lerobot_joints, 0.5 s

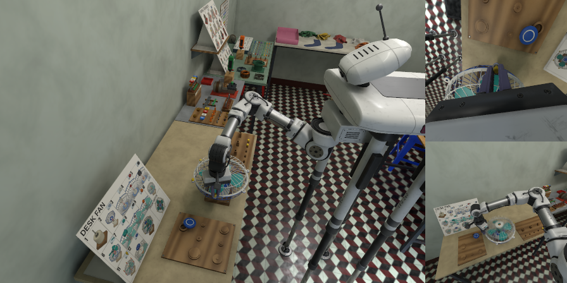R joints 33 107 -93 106 -74 83 147, 692 166 152, -1 -1 -100, 97 25 -1, 12. Torso joints 640. Base. Camera 732 970 1044, -1 -79 -61, -100 -2 5
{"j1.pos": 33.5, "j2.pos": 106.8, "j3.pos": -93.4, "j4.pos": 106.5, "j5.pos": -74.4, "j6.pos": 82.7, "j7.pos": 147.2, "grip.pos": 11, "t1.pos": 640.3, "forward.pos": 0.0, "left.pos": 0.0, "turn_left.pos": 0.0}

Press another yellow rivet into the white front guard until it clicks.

{"j1.pos": 33.3, "j2.pos": 106.3, "j3.pos": -94.2, "j4.pos": 106.7, "j5.pos": -75.2, "j6.pos": 82.1, "j7.pos": 147.4, "grip.pos": 0, "t1.pos": 640.3, "forward.pos": 0.0, "left.pos": 0.0, "turn_left.pos": 0.0}
